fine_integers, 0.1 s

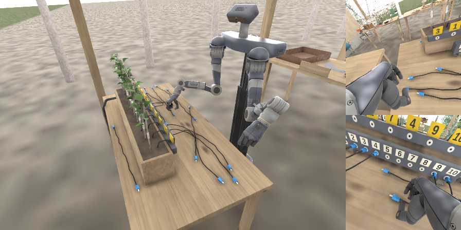R 506 -168 35, 1 39 -92, 100 -2 0, 15, tips 17 26 106, 17 68 107, 7 43 74, -10 40 66, -21 39 60. L 424 542 220, 10 -28 -95, -94 -34 0, 16, tips 17 -25 107, 17 -68 107, 7 -44 74, -10 -40 66, -21 -39 59. Base. Camera 990 1062 854, -30 -78 -55, -92 39 -5
50602,-16751,3452,-20230,-19862,-4095,1518,1711,2566,10592,1733,6835,10749,660,4334,7373,-962,4037,6555,-2146,3883,5956,42350,54215,21959,24135,-16940,3696,1567,1697,-2535,10663,1734,-6812,10736,666,-4391,7397,-964,-4048,6569,-2147,-3935,5931,0,0,0

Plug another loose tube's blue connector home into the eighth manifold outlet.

51370,-15127,1038,-20597,-19573,-4160,1559,1629,2533,10612,1745,6847,10726,662,4347,7323,-962,4038,6560,-2100,3870,5919,42362,54248,21927,24132,-16938,3697,1581,1723,-2581,10665,1736,-6818,10732,667,-4392,7408,-972,-4067,6488,-2129,-3945,5932,0,2,1
